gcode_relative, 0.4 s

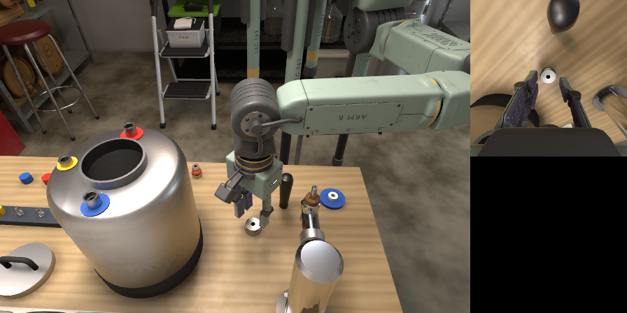R 438 -463 62, 0 0 -100, 93 36 0, 40. Base. Camera 744 -640 553, -66 31 -69, 46 89 -4

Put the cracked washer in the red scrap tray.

G91 G1 X0.1 Y0.1 Z103.5
